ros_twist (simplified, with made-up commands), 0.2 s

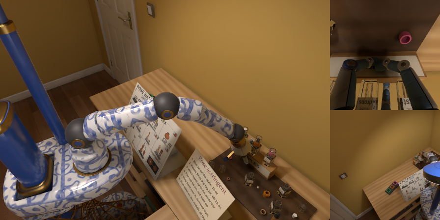R 749 -99 50, 42 12 -90, 19 96 21, 45, tips 0 -22 143, -2 -14 128, -45 31 147. Base. Camera 217 -645 978, 19 71 -68, 96 -29 -4

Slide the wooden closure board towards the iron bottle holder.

twist: {linear: {x: 0.000, y: 0.000, z: 0.000}, angular: {x: 0.00, y: 0.00, z: 0.00}}
gripper: {position: 0.061}
thumb: {thumb_x: 0.000, thumb_y: -0.139, thumb_z: 0.020}
index: {index_x: 0.050, index_y: 0.023, index_z: 0.016}
middle: {middle_x: -0.160, middle_y: 0.090, middle_z: 0.035}
cmd_vel: {linear: {x: 0.000, y: 0.000}, angular: {z: 0.00}}
